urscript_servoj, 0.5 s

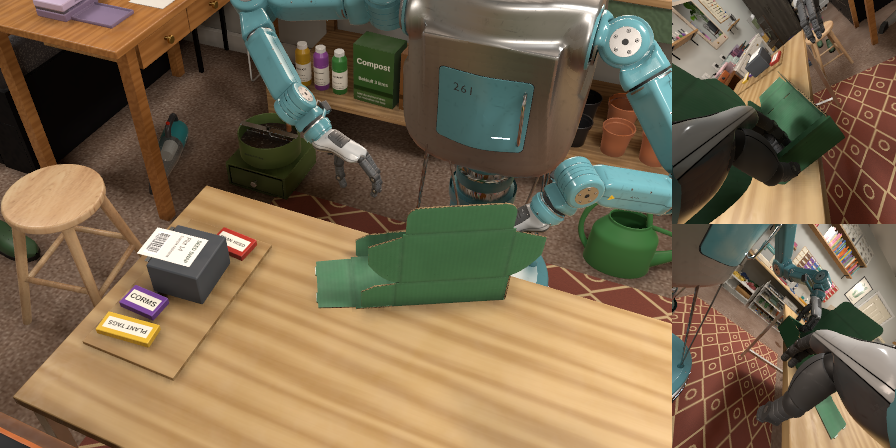R joints 76 84 -95 131 116 -27 -64, 349 -202 774, 5 26 -96, 20 94 27, 76, tips 15 1 125, 21 92 125, 4 92 126. L joints 43 45 -40 124 60 -72 -6, 445 134 774, 0 0 -100, -48 88 0, 21, tips 15 -28 124, 22 -65 125, 5 -65 125. Torso joints 185. Base. Camera 1398 247 1728, -66 -32 -68, -42 91 -2
servoj([1.3218, 1.4703, -1.6598, 2.2849, 2.0161, -0.4733, -1.1214]) # right
rq_move(54) # right
set_thumb([0.015, 0.001, 0.125]) # right
set_index([0.021, 0.092, 0.125]) # right
set_middle([0.004, 0.092, 0.126]) # right
servoj([0.7493, 0.7848, -0.7066, 2.1703, 1.0434, -1.2524, -0.1041]) # left
rq_move(198) # left
set_thumb([0.015, -0.028, 0.124]) # left
set_index([0.022, -0.065, 0.125]) # left
set_middle([0.005, -0.065, 0.125]) # left
set_torso([0.185])
set_base([0.000, 0.000, 0.0000])

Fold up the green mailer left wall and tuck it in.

servoj([1.1799, 1.5270, -1.6731, 2.2103, 2.4260, -0.4439, -1.6574]) # right
rq_move(53) # right
servoj([0.7484, 0.7845, -0.7071, 2.1697, 1.0422, -1.2514, -0.1047]) # left
rq_move(197) # left
set_base([0.000, 0.000, 0.0001])
